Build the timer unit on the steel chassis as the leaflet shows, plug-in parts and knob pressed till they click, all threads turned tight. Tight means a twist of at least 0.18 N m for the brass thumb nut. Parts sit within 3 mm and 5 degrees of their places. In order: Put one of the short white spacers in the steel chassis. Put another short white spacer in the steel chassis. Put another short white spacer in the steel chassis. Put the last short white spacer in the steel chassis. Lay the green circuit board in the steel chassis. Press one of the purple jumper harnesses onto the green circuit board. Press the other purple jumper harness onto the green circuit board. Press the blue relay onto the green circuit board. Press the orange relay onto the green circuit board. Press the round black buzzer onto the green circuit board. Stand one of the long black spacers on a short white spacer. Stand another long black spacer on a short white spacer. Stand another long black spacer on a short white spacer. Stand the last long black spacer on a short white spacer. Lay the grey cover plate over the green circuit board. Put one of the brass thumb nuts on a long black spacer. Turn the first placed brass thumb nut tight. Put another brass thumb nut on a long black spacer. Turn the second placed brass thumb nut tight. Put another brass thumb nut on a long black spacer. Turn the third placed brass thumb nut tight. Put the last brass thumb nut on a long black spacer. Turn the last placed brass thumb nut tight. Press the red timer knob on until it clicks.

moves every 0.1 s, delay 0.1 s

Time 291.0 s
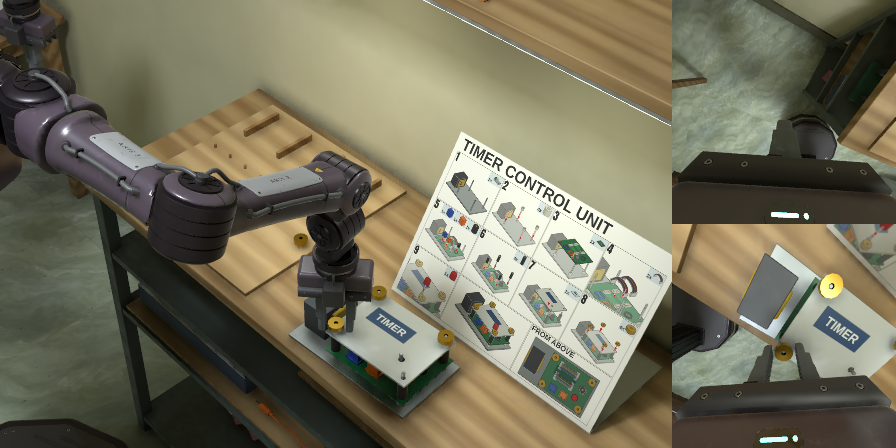C542 R498810530500600500599500510031e455708479 L350799691500600500589500455000e290702655

R498499499500446500500
R499499500500446499500e502498502
R499499499500446499500
R499499499500446500500
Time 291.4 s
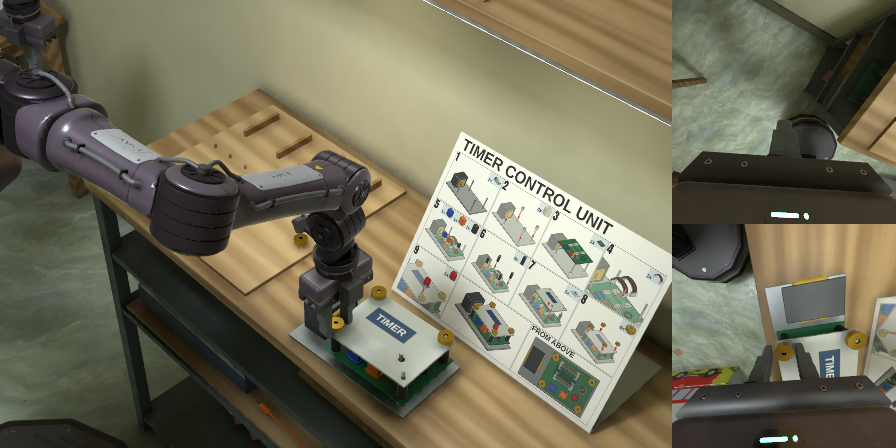C542 R498810530500600500559500580031e456706479 L350799691500600500589500455000e290703655

R499499499500446500500e502498502
R499499500500446500500
R498499500500447500500
R498499500500446500500
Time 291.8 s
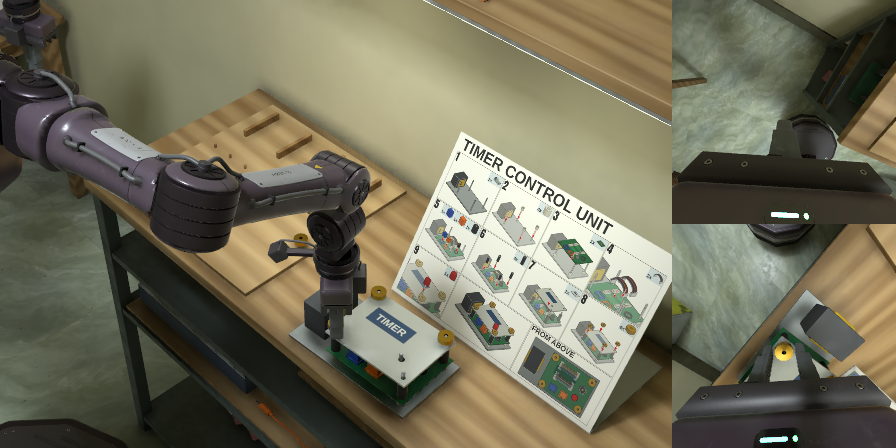C542 R498810530500600500481500598031e456704480 L350798691500600500589500455000e290703655

R499499500500446500500e503498503
R499499500500446500500
R499499499500446499500
R499499499500446500500
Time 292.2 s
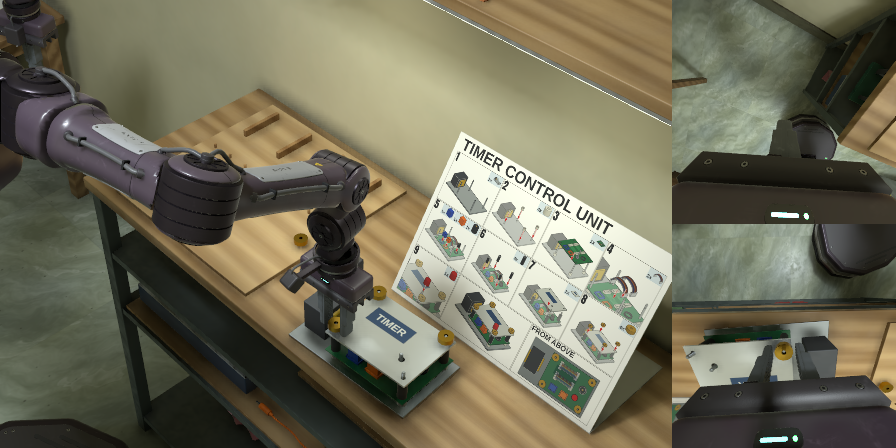C542 R498810530500600500420500561031e457703481 L350798691500600500589500455000e290702655

R499499500500446500500e501499501
R498499500500446500500
R498499499500447500500
R499499499500450500468
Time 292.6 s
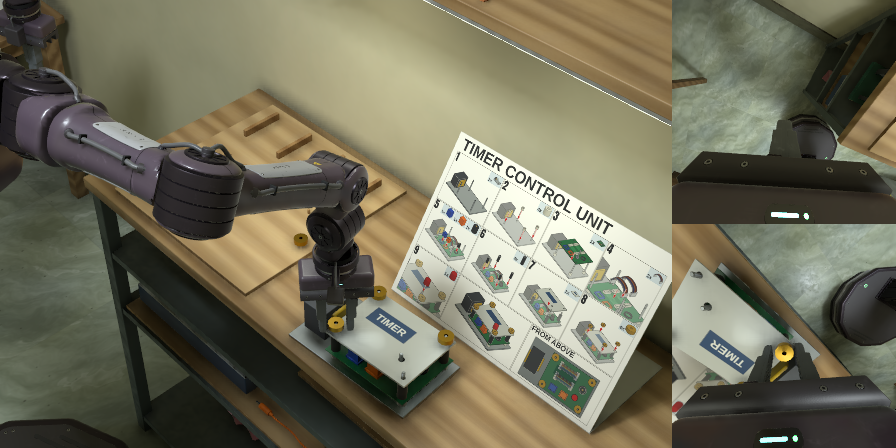C542 R498810530500600500404500472031e457701482 L350798691500600500589500455000e290702655

R499499500500466500500
R499499500500484500500
hold
hold
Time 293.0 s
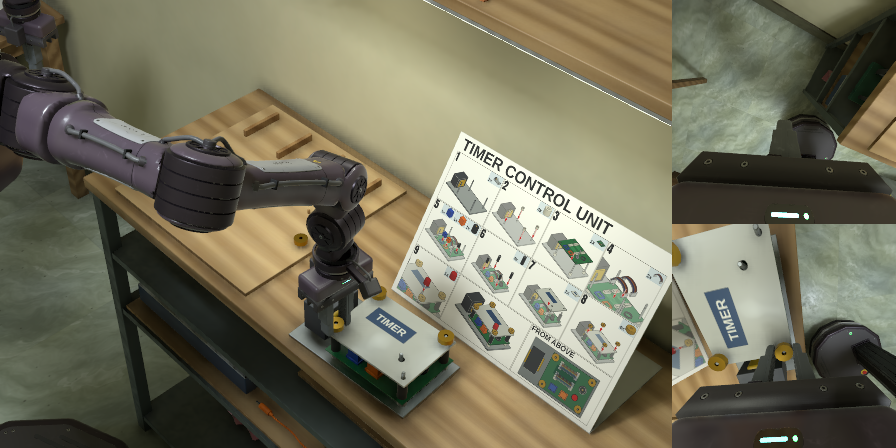C542 R498810530500600500424500435024e458700482 L350798691500600500589500455000e290702655

hold
hold
hold
R499499499500523500500e500505499
R499499499500546500500
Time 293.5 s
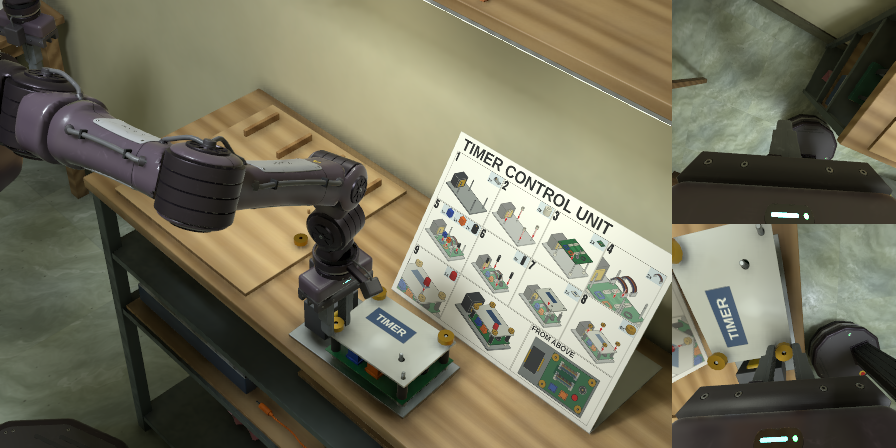C542 R498810530500600500424500435023e458700482 L350798691500600500589500455000e290702655

R499499499500554499500
R499499499500554499500e500506499
R499499500500554500500
R499499500500555500500
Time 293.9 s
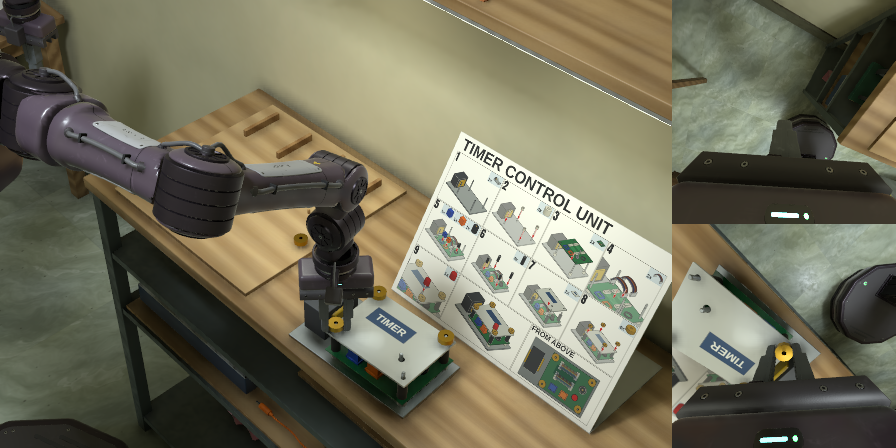C542 R498810530500600500400500505023e457702481 L350798691500600500589500455000e290702655

R499499500500555499500
R499499500500554499500e499506498
R499499499500554500500
R499499499500554500500
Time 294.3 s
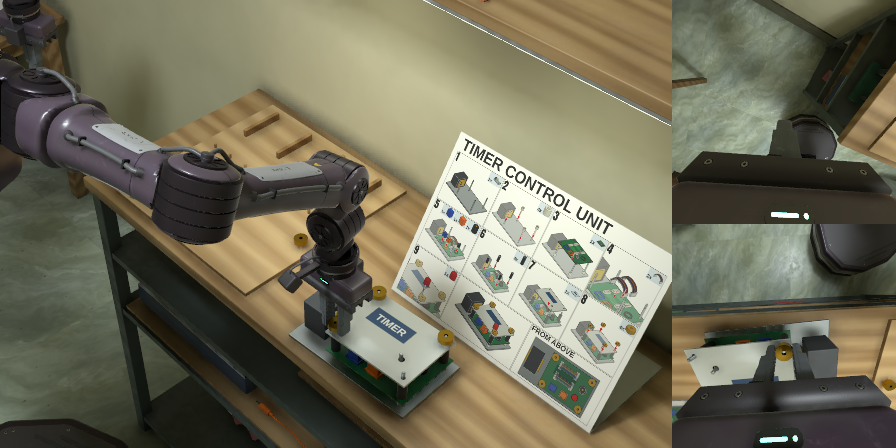C542 R498810530500600500445500584023e457704480 L350799691500600500589500455000e290703655

R499499499500555499500
R499499500500555499500e500506499
R499499500500554500500
R499499500500554500500
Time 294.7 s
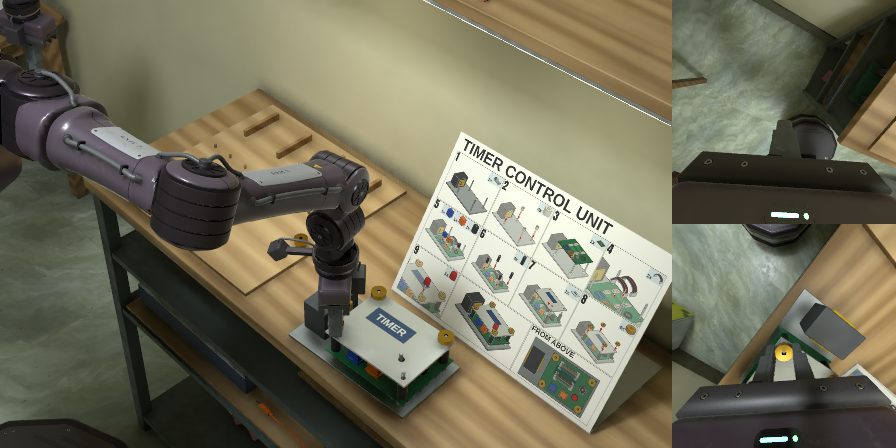C542 R498810530500600500526500597023e456706480 L350798691500600500589500455000e290702655

R499499500500555500500
R499499500500555500500e500507499
R499499500500554500500
R499499500500554500500
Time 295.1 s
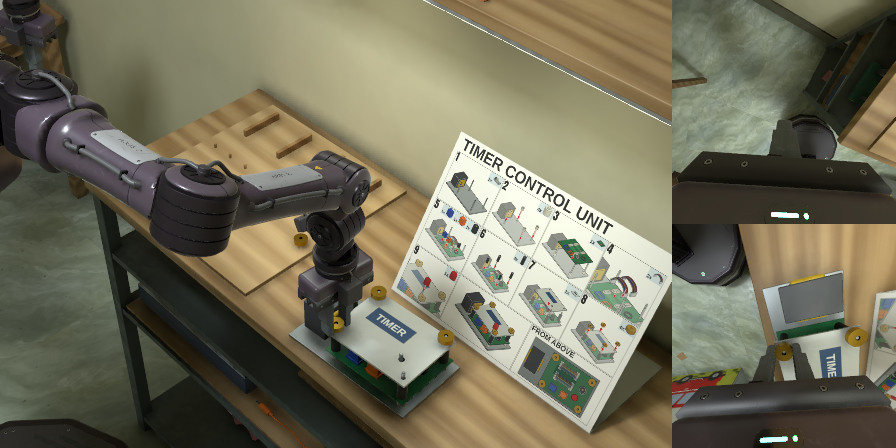C542 R498810530500600500584500554023e456707479 L350799691500600500589500455000e290703655

R499499500500554499500
R499499500500554499500e500506500 Le502501501
R499499500500555499500
R499499500500555499500
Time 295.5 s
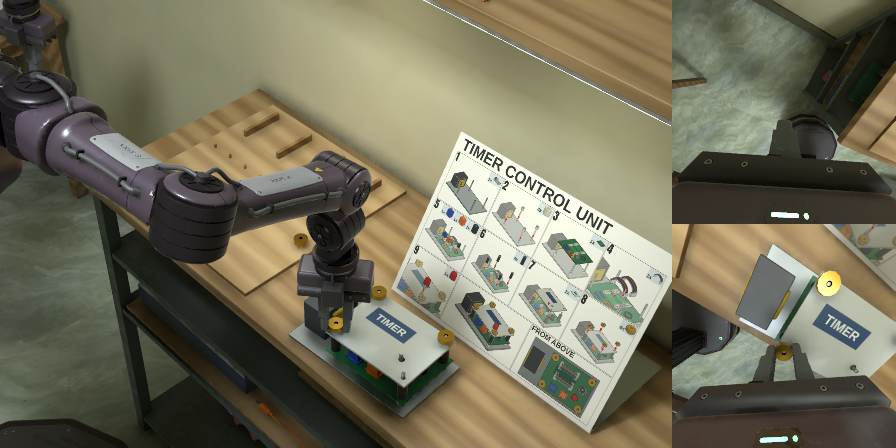C542 R498811530500600500597500474023e455709479 L350798691500600500589500455000e290703655

R499499500500554499500e500505500
R500499500500554499500
R500499500500555499500e499508500
R500499500500555499500
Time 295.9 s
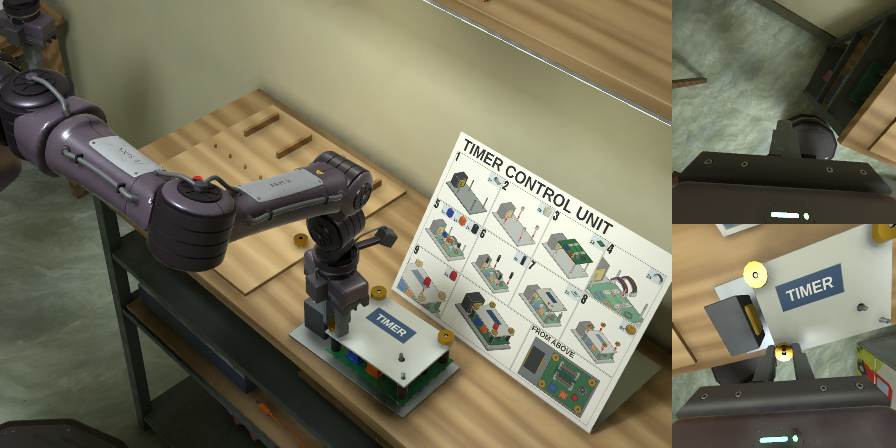C542 R498811530500600500546500411023e455711478 L350799691500600500589500455000e290703655

R500499500500554499500
R500499500500550499510
R500499500500531499509
R500499499500511500500
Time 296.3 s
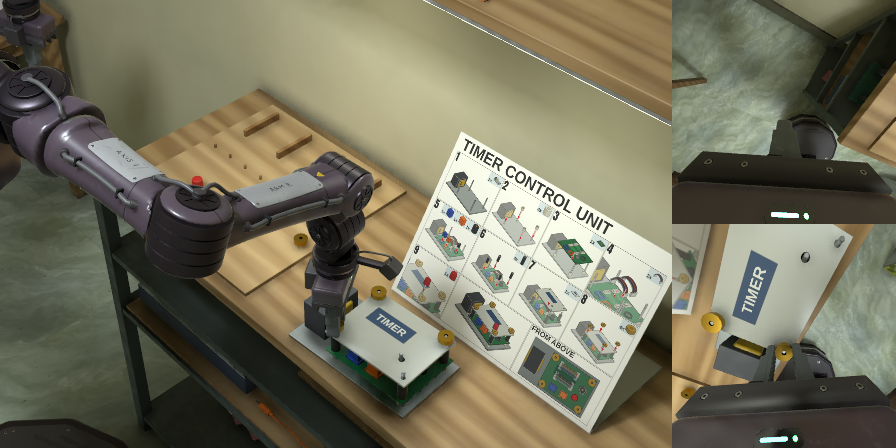C542 R498811530500600500461500408023e454713478 L350798691500600500589500455000e290703655

hold
hold
R498499499
R498498499500496499500e500503500
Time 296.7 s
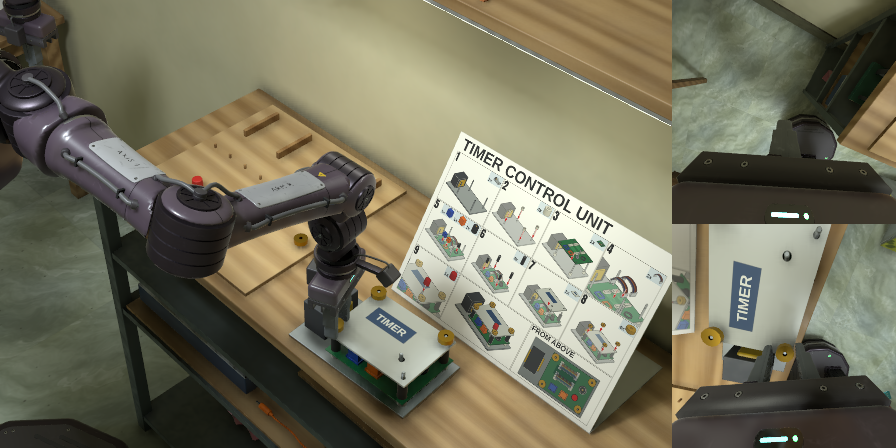C542 R498811530500600500458500409032e454713478 L350799691500600500589500455000e290703655

R498498499500477499500e501501501
R498499500500456500500
R499499500500448500500
R499500500500446500500e503496503
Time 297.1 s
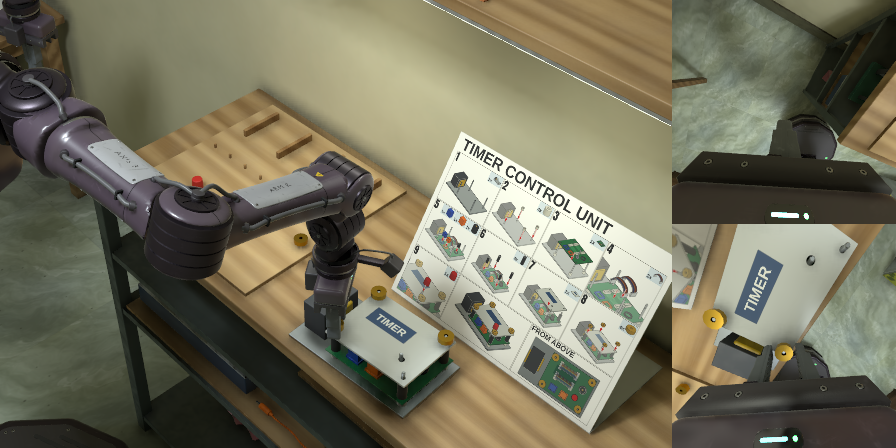C542 R498810530500600500501500400032e454712478 L350798691500600500589500455000e290703655

R499499500500446500500
R499499499500446500500
R498499499500446500500e504496504
R498499500500446500500
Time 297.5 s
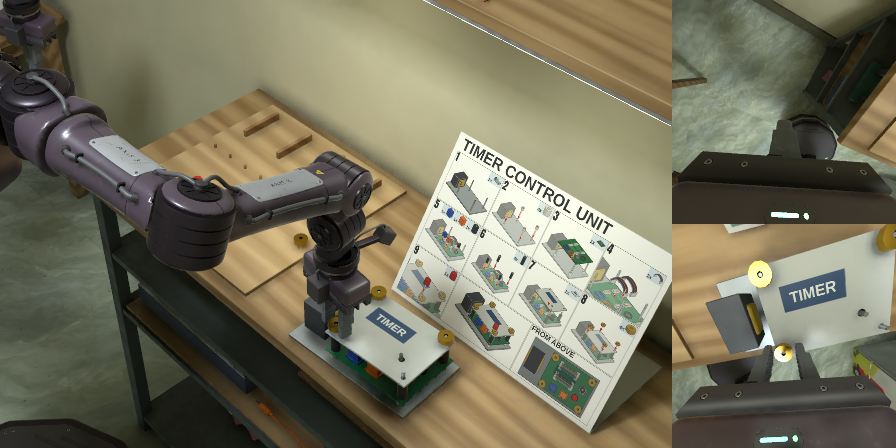C542 R498811530500600500568500426032e455710478 L350798691500600500589500455000e290703655

R499498500500446499500
R499499499500446499500e503497503
R499499500500447500500
R499499500499447500500
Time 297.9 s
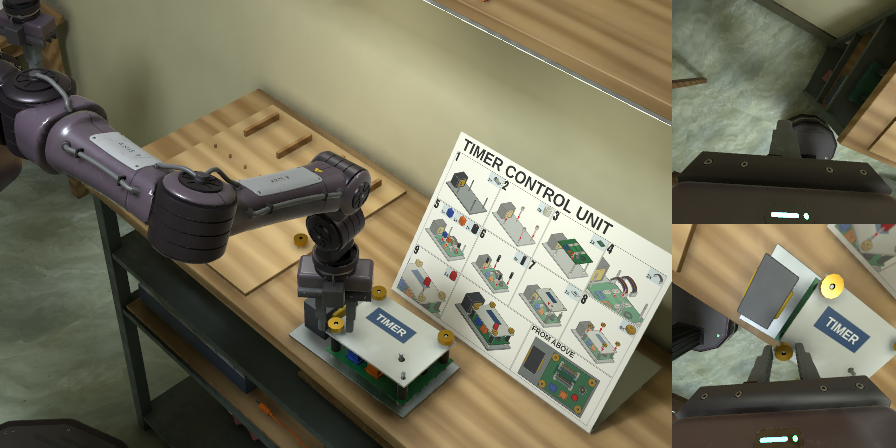C542 R498811530500600500600500500032e455708478 L350798691500600500589500455000e290703655

R499499499499446500500e504498504
R499499499500446500500
R499499499500446500500
R498499499500446500500
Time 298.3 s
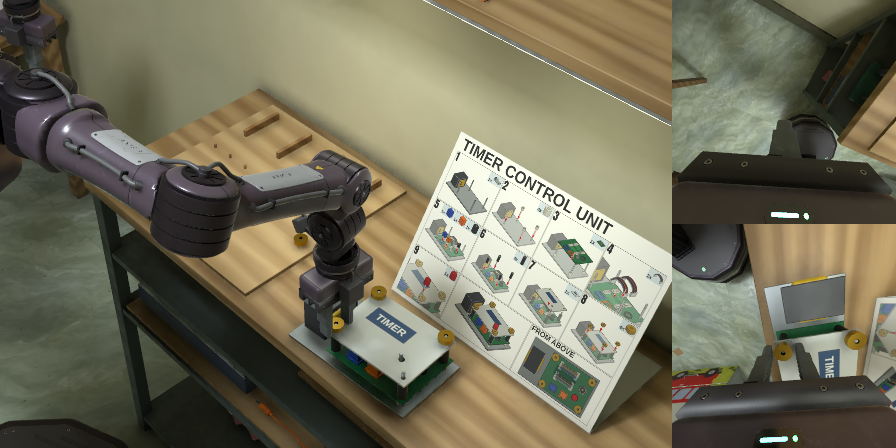C542 R498811530500600499560500580032e456706480 L350799691500600500589500455000e290703655

R499499500500446500500e502498502
R499499500500446500500
R499499500500446500500
R498499499500446500500
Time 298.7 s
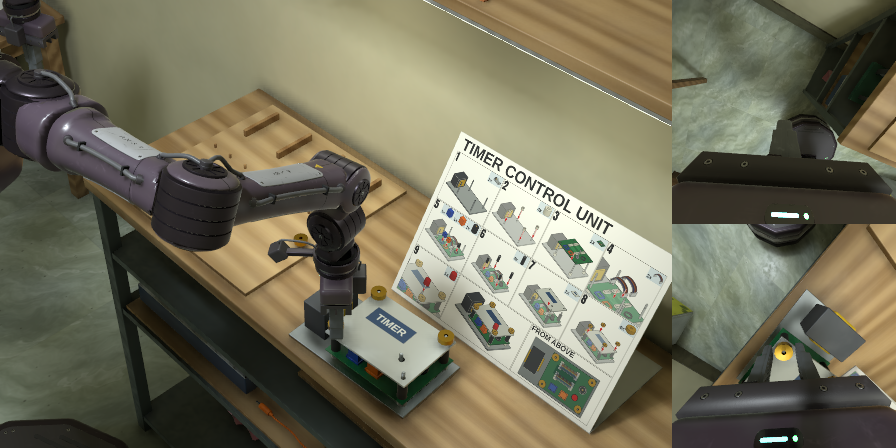C542 R498811530500600499481501598032e457704481 L350798691500600500589500455000e290703655

R498499500500446500500e502499502
R499499500500446500500
R499499500500446500500
R499499499500446500500
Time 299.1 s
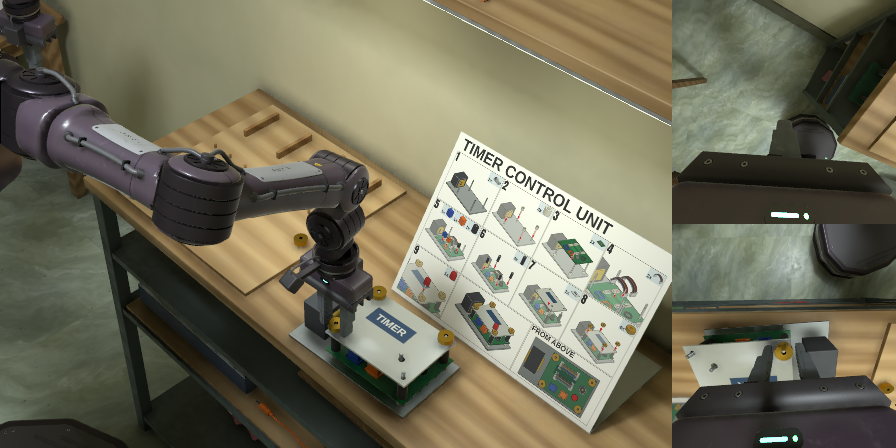C542 R498811530500600499414500552032e457702481 L350798691500600500589500455000e290703655

R499499500500447500500e501498501
R498499499500447500500
R499499499500446500500
R499499499500449500468
